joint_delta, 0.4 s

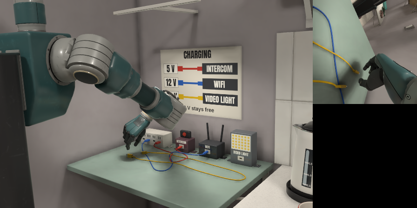R joints 55 19 -55 58 93 -91 -140, 571 -13 56, 25 43 -87, -92 37 -8, 17, tips 15 24 124, 15 69 125, 6 43 74, -10 40 66, -22 39 59. Torso joints 853. Base. Camera -595 -589 455, 92 36 -17, 35 -93 -5

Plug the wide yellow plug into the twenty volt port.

R507482500448523445413499t500500500i499500500m500500499r500500500l500500500 B500500500
